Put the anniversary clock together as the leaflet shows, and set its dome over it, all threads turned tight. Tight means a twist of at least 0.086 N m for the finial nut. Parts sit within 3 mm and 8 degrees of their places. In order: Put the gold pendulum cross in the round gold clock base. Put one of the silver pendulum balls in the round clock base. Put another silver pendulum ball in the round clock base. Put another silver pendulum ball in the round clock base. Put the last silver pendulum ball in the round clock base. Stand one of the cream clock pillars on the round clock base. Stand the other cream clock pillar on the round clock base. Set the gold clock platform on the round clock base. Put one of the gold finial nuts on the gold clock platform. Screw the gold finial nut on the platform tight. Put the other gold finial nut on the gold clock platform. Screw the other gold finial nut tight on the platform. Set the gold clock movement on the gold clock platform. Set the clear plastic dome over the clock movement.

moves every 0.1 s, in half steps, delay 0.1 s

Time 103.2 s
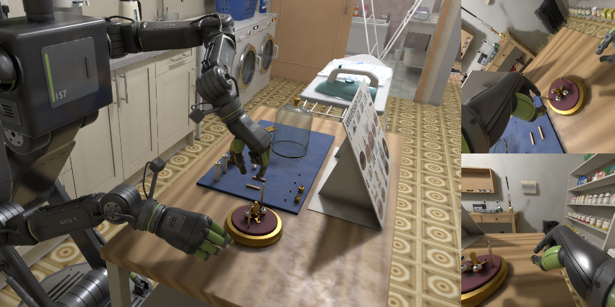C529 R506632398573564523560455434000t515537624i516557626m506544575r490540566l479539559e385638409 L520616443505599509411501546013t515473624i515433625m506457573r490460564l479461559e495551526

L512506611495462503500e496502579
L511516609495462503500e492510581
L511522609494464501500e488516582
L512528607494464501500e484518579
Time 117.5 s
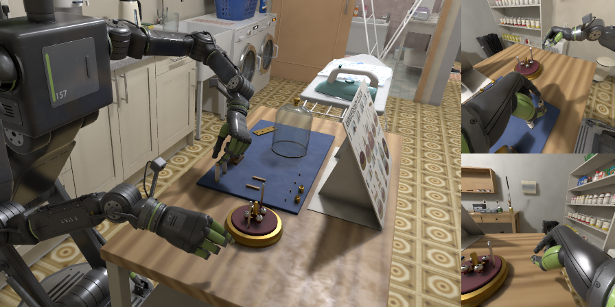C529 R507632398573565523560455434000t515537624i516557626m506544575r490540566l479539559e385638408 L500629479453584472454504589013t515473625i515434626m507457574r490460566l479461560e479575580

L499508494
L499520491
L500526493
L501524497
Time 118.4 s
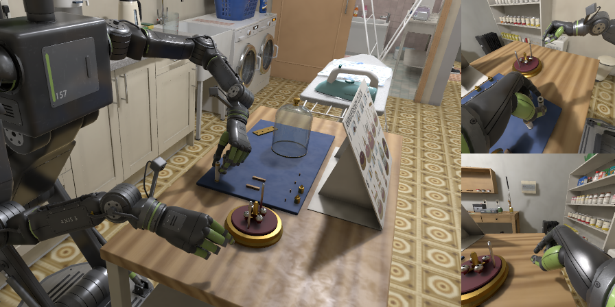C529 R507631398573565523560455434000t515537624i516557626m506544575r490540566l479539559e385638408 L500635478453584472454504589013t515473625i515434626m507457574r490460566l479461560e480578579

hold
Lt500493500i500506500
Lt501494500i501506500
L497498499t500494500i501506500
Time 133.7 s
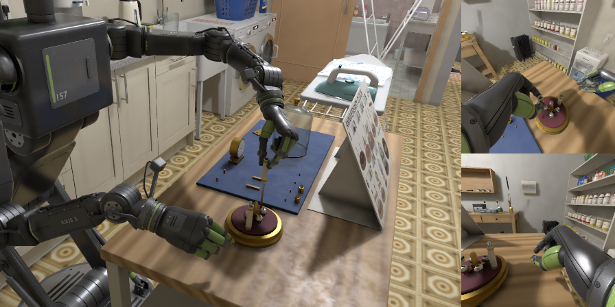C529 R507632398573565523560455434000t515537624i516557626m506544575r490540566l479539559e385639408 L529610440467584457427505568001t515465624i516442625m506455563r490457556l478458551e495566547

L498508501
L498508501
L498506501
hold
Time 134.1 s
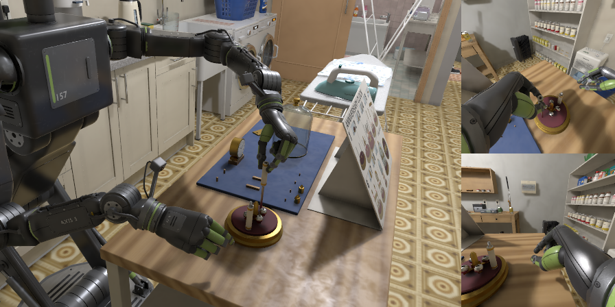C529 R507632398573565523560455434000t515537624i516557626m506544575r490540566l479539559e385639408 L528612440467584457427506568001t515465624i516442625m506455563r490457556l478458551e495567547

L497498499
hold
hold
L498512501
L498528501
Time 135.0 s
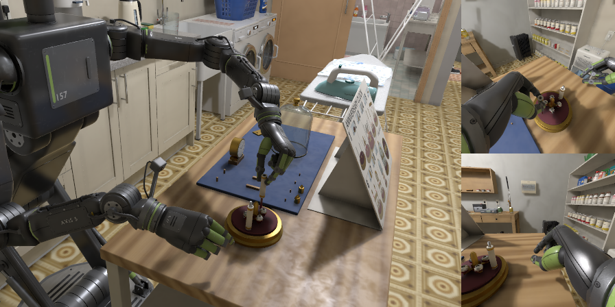C529 R507632398573565523560455434000t515537624i516557626m506544575r490540566l479539559e385639408 L528622440467584457427506568001t515465624i516442625m506455563r490457556l478458551e495572546

L498538501t502488496e499516491
L498530501
L498518501
L498502501500500500500
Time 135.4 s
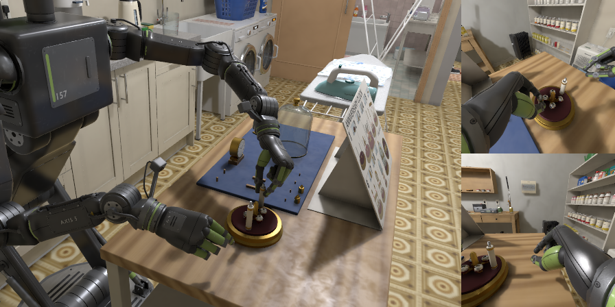C529 R507632398573565523560455434000t515537624i516557626m506544575r490540566l479539559e385638408 L528630440467584457427505568001t516465624i516442625m506455563r490457556l478458551e495575545

L497496499
hold
Lt501491497i501509496
Lt500497499i500503499
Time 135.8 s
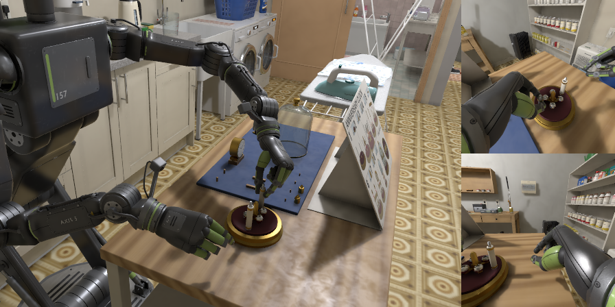C529 R507632398573565523560455434000t515537624i516557626m506544575r490540566l479539559e385638408 L529630440466584457427505568001t516465624i516442625m506455563r490457556l478458551e495576545

L498496501t500501500i500499500
Lt500503500i500497500
Li500497500
hold
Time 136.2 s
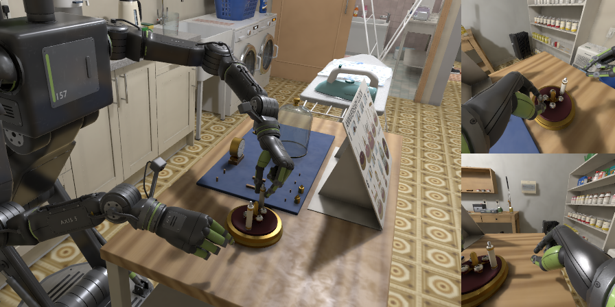C529 R507632398573564523560455434000t515537624i516557626m506544575r490540566l479539559e385638408 L529630440466584457427505568005t516468624i516440625m506455563r490457556l478458551e495576545

Li500498500m500500502r500501502l500501501
Li499498500m500501505r500500504l501502505
Lt499501500m500501504r500501505l500501503
Lm500501507r500503505l500502505
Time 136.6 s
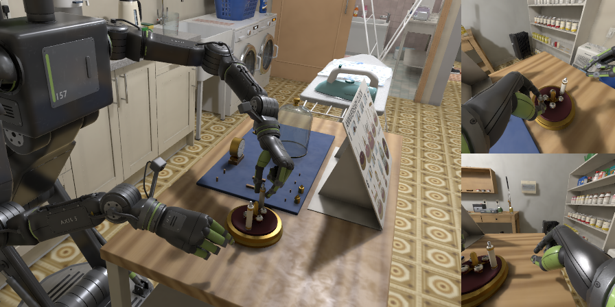C529 R507632398573564523560455434000t515537624i516557626m506544575r490540566l479539559e385638408 L529630440466584457427505568007t516468624i516438625m507456566r490457559l479460554e495576545

L497498502r500503504l500501504
Lm500500505r500501504
Lr500500502
Lm500500502r500500502l501500501
Lr500500502l501500501
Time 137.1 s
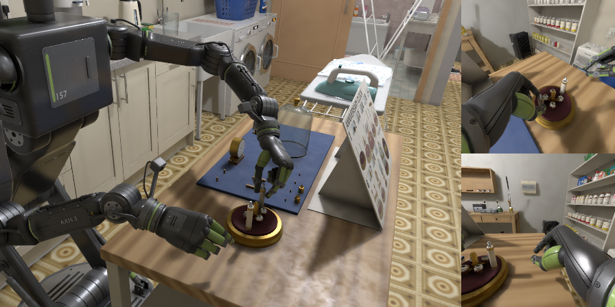C529 R507632398573564523560455434000t515537624i516557626m506544575r490540566l479539559e385638408 L529630441466584457427505568007t515469624i515437625m507457573r490460565l478461559e494576545

L497492499
L497482499
L498474501
L498474501
L497480499
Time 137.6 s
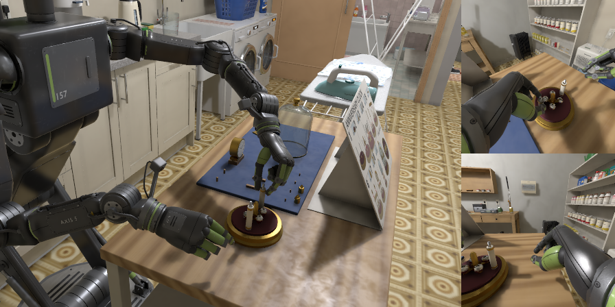C529 R507632398573564523560455434000t515537624i516557626m506544575r490540566l479539559e385638408 L529627441467584457427505568007t515469624i515437625m507457574r490460566l479461559e495574546

hold
hold
hold
Lt500502501i500498501
Lt500510502i499487502
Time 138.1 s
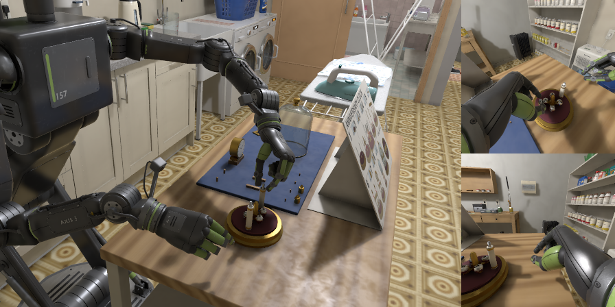C529 R507632398573565523560455434000t515537624i516557626m506544575r490540566l479539559e385638408 L529625440466584457427505568007t515469624i515437625m507457574r490460566l479461559e495573546

Lt500525503i499472502
Lt500536500i500464499
Lt500533497i501470496
hold
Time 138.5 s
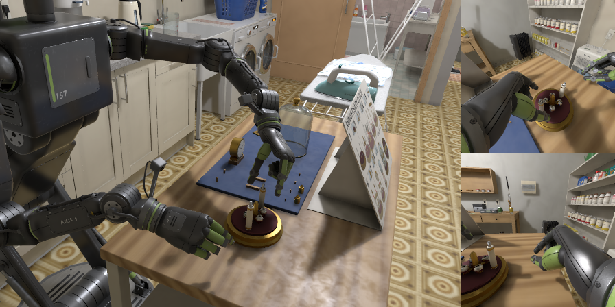C529 R507632398573564523560455434000t515537624i516557626m506544575r490540566l479539559e385638408 L529625440466584457427505568052t515498627i514405627m507457574r490460566l479461559e495573546

hold
hold
hold
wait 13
L497492523t500494501i500512502
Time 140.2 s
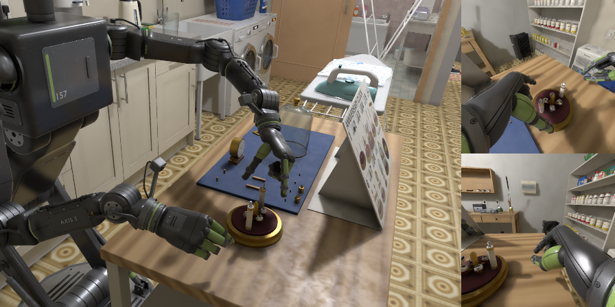C529 R507632398573565523560455434000t515537624i516557626m506544575r490540566l479539559e385638408 L529625440466584457427505568071t515512623i515394624m507457574r490460566l479461559e495573546

L495488547t500489501i500518498
L493486574t500486501i500516497
L488486593t500488497i500513487e475490583
L486488606t500489491i501512485e469488586
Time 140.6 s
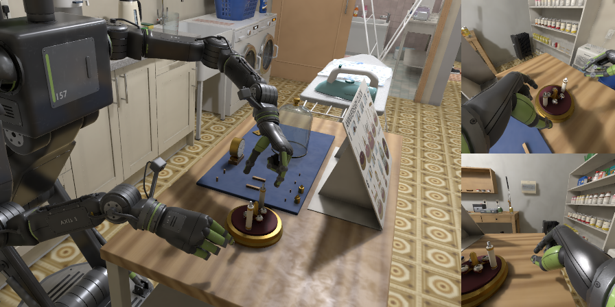C529 R507632398573564523560455434000t515537624i516557626m506544575r490540566l479539559e385638408 L528623450467584457427505568052t515502624i515412623m507457574r490460566l479461559e493573555

L484490607t501487483i501510488
L484494607t501490485i501503494
L485496604t500495494i500499499
L485502604503502501500t499497499i500504498m500500499r500500499l500500499
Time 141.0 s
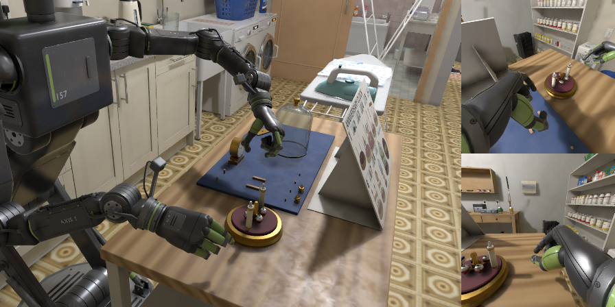C529 R507631398573564523560455434000t515537624i516557626m506544575r490540566l479539559e385638408 L526621473467584457426506567030t516486610i516424608m507457574r490460566l479461559e484571574

L487502603503502498500t500497498i500502499m500500501r499500500l500501500
L488502605509502492500t500498498i500503499m499500500r500500499l500500499
L489504604516504488500t500495497i500504499m500500498r500499498l500500498
L491508603520506486500t500500499i500499501m500499500r500500501l500500501
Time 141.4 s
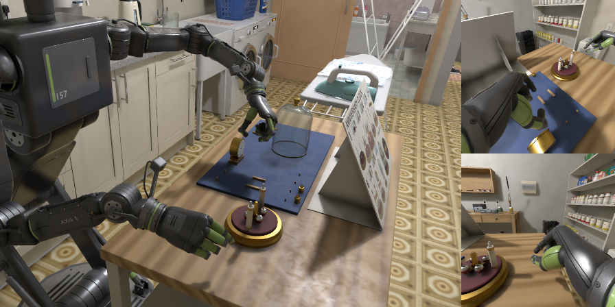C529 R507631398573565523560455434000t515537624i516557626m506544575r490540566l479539559e385638408 L523622497469586460427506568026t516482607i516426607m506457574r490460566l479461559e472570589

L496510603520508483500m500500501r500500501l500500501
L499512600524508481500
L504514600524506481500
L508516600524506481500
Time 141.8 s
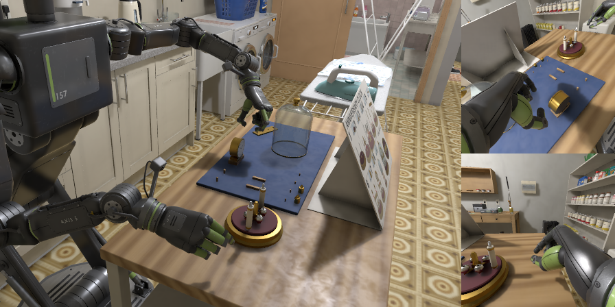C529 R507631398573565523560455434000t515537624i516557626m506544575r490540566l479539559e385638408 L523625520479595475431504573026t516482606i516425608m506457574r490460566l478461560e461567598

L512518600524506481500
L519522595520506483500
L526526594519506484500
L532528593513504487500
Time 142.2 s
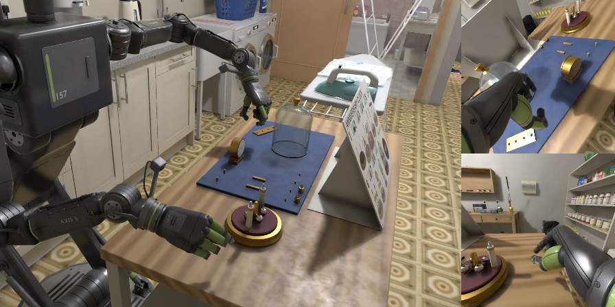C529 R507631398573565523560455434000t515537624i516557626m506544575r490540566l479539559e385638408 L527630543492599492435501576026t516482606i516425608m506457574r490460566l478461560e454565603

L538530591509502492500
L543536584
L542542571
L531540544502502499500
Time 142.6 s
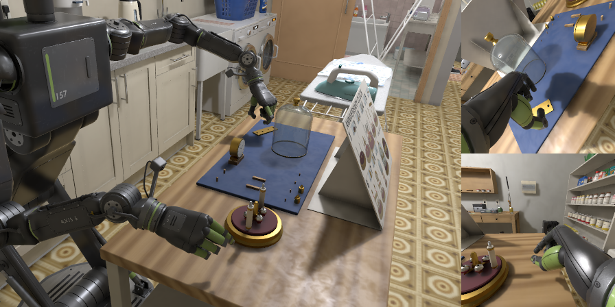C529 R507631398573565523560455434000t515537624i516557626m506544575r490540566l479539559e385638408 L536637563498600499436500577026t516482606i516425608m506457574r490460566l478461560e455566602

L518534522e524508486
L505518509
hold
hold
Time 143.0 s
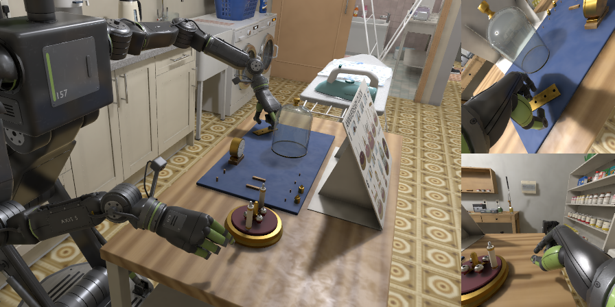C529 R507631398573565523560455434000t515537624i516557626m506544575r490540566l479539559e385638408 L541645570498600499437499578026t516482606i516425608m506457574r490460566l478461560e460568599

hold
hold
hold
L498496497
hold
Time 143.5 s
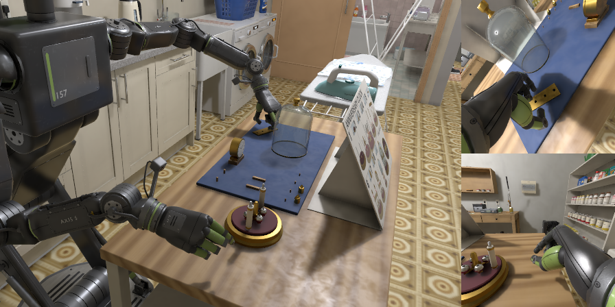C529 R507632398573565523560455434000t515537624i516557626m506544575r490540566l479539559e385638408 L541645570498600500437499578026t516482606i516425608m506457574r490460566l478461560e460568599

L498496497
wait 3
L499498498
L500502496
L499506494
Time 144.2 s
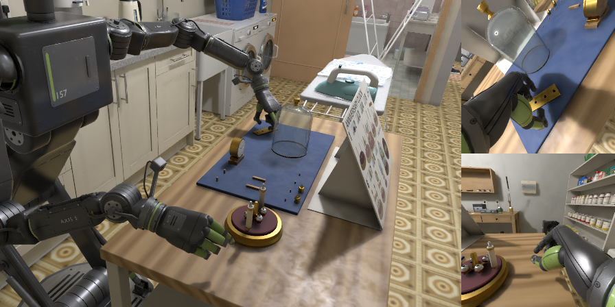C529 R507631398573565523560455434000t515537624i516557626m506544575r490540566l479539559e385638408 L541645569498600500437499578026t516482606i516425608m506457574r490460566l478461560e460568599

L499506494
L500506496
L501506497
L499508498
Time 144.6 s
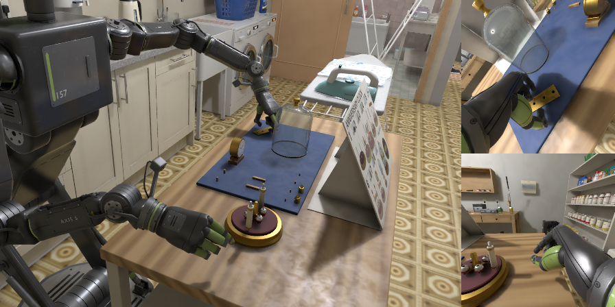C529 R507632398573565523560455434000t515537624i516557626m506544575r490540566l479539559e385638408 L542647568498600500437499578026t516482606i516425608m506457574r490460566l478461560e461569598

L498508497
L498508497
L497506499
L496506500
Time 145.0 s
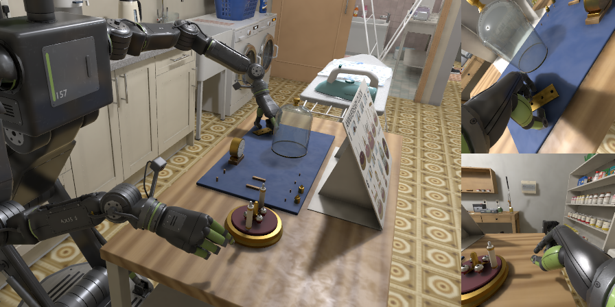C529 R507631398573565523560455434000t515537624i516557626m506544575r490540566l479539559e385638408 L542649568498600499437499578026t516482606i517425607m506457574r490460566l478461560e462570597

L497496499
hold
hold
hold
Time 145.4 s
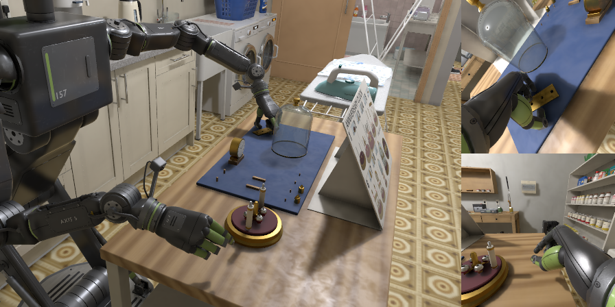C529 R507632398573565523560455434000t515537624i516557626m506544575r490540566l479539559e385638408 L542649568498600499437499578026t516482606i517425607m506457574r490460566l478461560e462570597

hold
Li499499500
Lt501495500i500505500
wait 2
Li500505500
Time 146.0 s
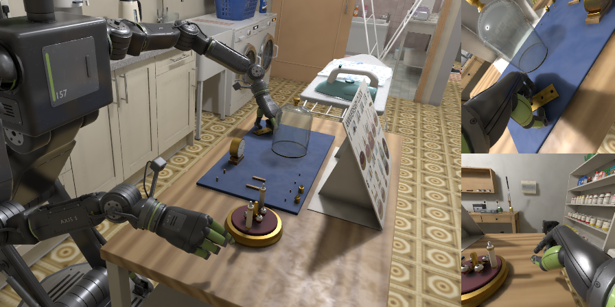C529 R507631398573565523560455434000t515537624i516557626m506544575r490540566l479539559e385638408 L542649568498600500437499578021t516479606i517428607m506457574r490460566l478461560e462570597

Li500505500
Lt500502500i501505500
Lt499504500i500505500
L496498500t500497499i500503499m500500499
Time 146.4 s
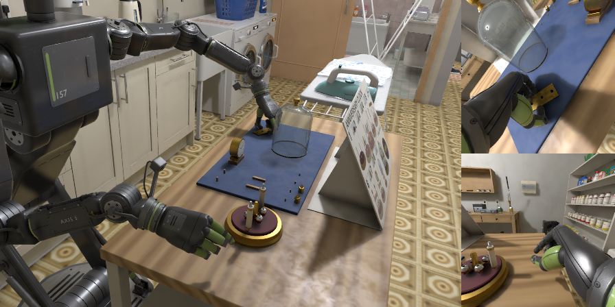C529 R507631398573565523560455434000t515537624i516557626m506544575r490540566l479539559e385638408 L542649568498600500437499578017t517477606i517433608m506457574r490460566l478461560e462570597

L496502500m500500498r500500498l501500498
Lt501494499i501502499m500500497r500500497
L497504499i500504499m500500497l501500497
L499506498t500496499i501506498m500500497r500500497
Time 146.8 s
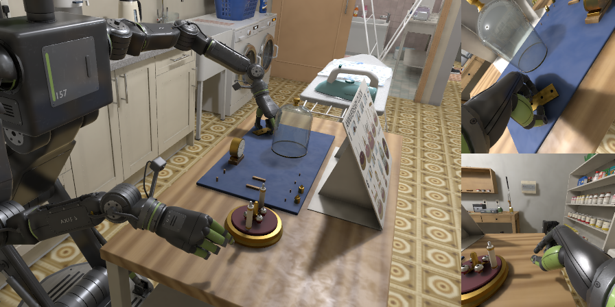C529 R507631398573564523560455434000t515537624i516557626m506544575r490540566l479539559e385638408 L542649568498600500437499578016t517476606i517433607m506457573r490460564l479461558e462570597

Lm500500497l500499498
Lt499495499i501507498r500499498l500499498
L497504499t499495498i501508497m500500498r500499498
hold
Lt500493498i502509497m500499498r500499498l500499498
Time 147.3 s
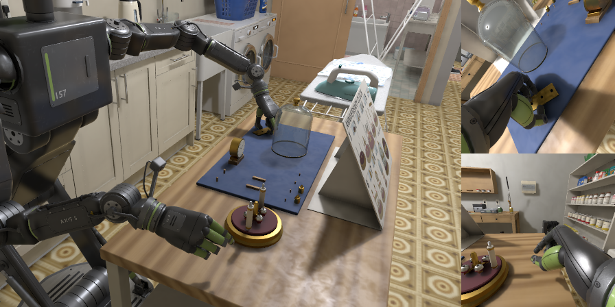C529 R507631398573565523560455434000t515537624i516557626m506544575r490540566l479539559e385638408 L542649568498600499437499578016t517476607i517433607m506457568r490459561l479460555e462570597

hold
Lt500492497i502510496m500499498r500499498l500499498
L497502499
L496494498t499491496i501511495m500500497r500499498l500500499
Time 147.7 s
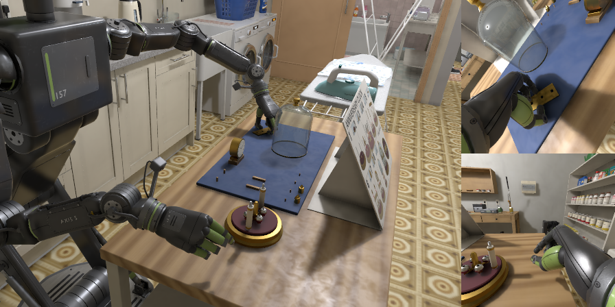C529 R507631398573564523560455434000t515537624i516557626m506544575r490540566l479539559e385638408 L542649568498600499437499578016t517476607i518433607m506456566r490458559l478459553e462570597

L496482498
L495466496
L484452484t500490496i502512495m500499499r499499498l500499499
L466442462
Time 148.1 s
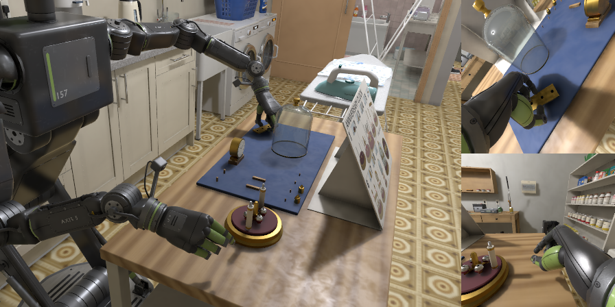C529 R507632398573565523560455434000t515537624i516557626m506544575r490540566l479539559e385638408 L541645568498600500437499578016t517476607i517433608m506456564r490457557l478459552e461569598

L455438443502498499500
L450446427500494500500
L451456417500492500500
L456460410500492500500
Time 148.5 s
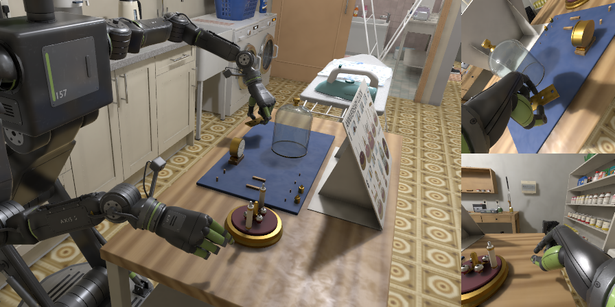C529 R506631398573564523560455434000t515537624i516557626m506544575r490540566l479539559e385638408 L532634555499600500435499576017t517476607i517433608m506455563r489457556l478458551e453565603

L463464406498492501500
L469468400498490501500
L473470400500490500500
L479472398500488500500
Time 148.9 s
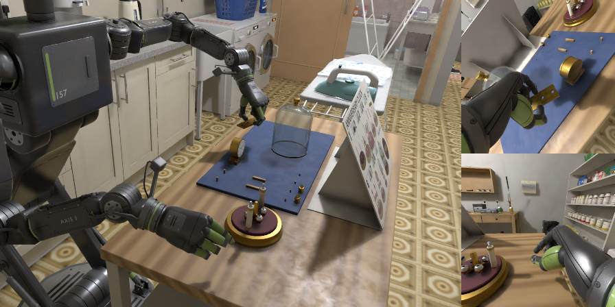C529 R507632398573565523560455434000t515537624i516557626m506544575r490540566l479539559e385638408 L524627534499600500430499572017t517476607i517433608m506455563r489457556l478458551e454564603

L484472398498488501500
L488474398498488501500e564510455
L492476396500488500500
L496476395500488500500
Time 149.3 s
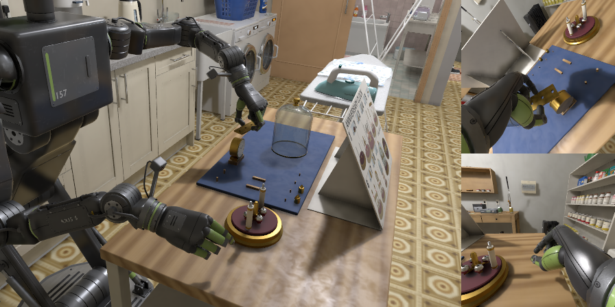C529 R507631398573565522560455434000t515537624i516557626m506544575r490540566l479539559e385638408 L522622512498600500424499565017t517476607i517433608m506455563r489457556l478458551e465567596

L496478395501488502500
L501478395500488500500
L502480394500488500500
L503482396500488500500e560498404
